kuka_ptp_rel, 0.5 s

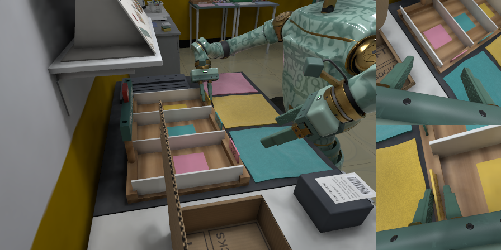R joints 71 37 -54 105 113 -94 -3, 528 -80 57, 2 57 -82, 100 -5 -1, 19. L joints 54 80 -13 100 138 -93 -2, 533 404 233, 47 -52 -71, -74 -67 1, 83. Torso joints 189. Base. Camera 800 751 522, -18 -80 -57, -97 23 -1

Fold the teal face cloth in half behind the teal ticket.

R: PTP_REL {A1 1.14, A2 0.18, A3 -0.11, A4 0.45, A5 1.04, A6 -0.55, A7 1.06}
L: PTP_REL {A1 -0.22, A2 0.72, A3 -0.47, A4 2.44, A5 -0.82, A6 0.81, A7 2.28}
L: GRIP(80.2)
